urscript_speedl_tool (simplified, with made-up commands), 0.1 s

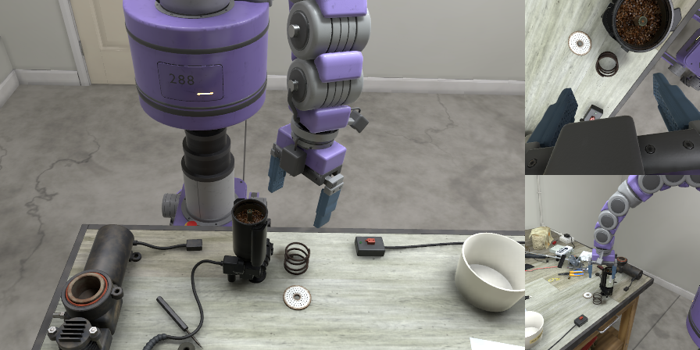R 73 513 523, -9 99 -5, -68 -2 73, 94. Camera 677, 2 66 75, 100 -3 0

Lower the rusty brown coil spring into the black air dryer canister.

speedl(in_tool([-0.035, -0.017, 0.188, -0.06, 0.03, 0.50]), a=5)
rq_move(0)
